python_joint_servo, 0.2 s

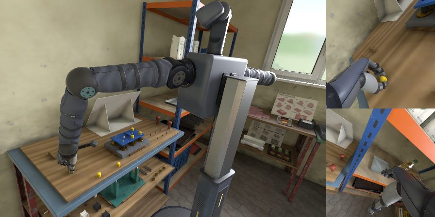R joints 100 107 -91 129 -100 63 -158, 391 -430 381, 0 0 -100, 100 5 0, 96, tips 15 -12 123, 21 106 124, 4 106 125, -13 107 122, -28 104 102. L joints 13 87 -79 84 70 14 17, 314 568 33, 0 0 -100, -100 5 0, 14, tips 15 -31 125, 24 -59 126, 6 -62 126, -10 -40 66, -22 -39 59. Torso joints 866. Base. Camera -451 680 632, 72 -61 -33, -61 -79 12
right.servo_j([1.738, 1.867, -1.596, 2.246, -1.750, 1.095, -2.764])
right.gripper.move(0.096)
right.move_thumb(0.015, -0.012, 0.123)
right.move_index(0.021, 0.106, 0.124)
right.move_middle(0.004, 0.106, 0.125)
right.move_ring(-0.013, 0.107, 0.122)
right.move_little(-0.028, 0.104, 0.102)
left.servo_j([0.235, 1.511, -1.380, 1.464, 1.225, 0.237, 0.295])
left.gripper.move(0.014)
left.move_thumb(0.015, -0.031, 0.125)
left.move_index(0.024, -0.059, 0.126)
left.move_middle(0.006, -0.062, 0.126)
left.move_ring(-0.010, -0.040, 0.066)
left.move_little(-0.022, -0.039, 0.059)
torso.move(0.866)
base.move(0.000, 0.000, 0.000)

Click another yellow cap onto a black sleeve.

left.servo_j([0.235, 1.510, -1.380, 1.463, 1.224, 0.237, 0.296])
left.gripper.move(0.000)
left.move_thumb(0.017, -0.049, 0.119)
left.move_index(0.022, -0.053, 0.123)
left.move_middle(0.005, -0.055, 0.123)
left.move_ring(-0.010, -0.040, 0.063)
left.move_little(-0.021, -0.040, 0.057)
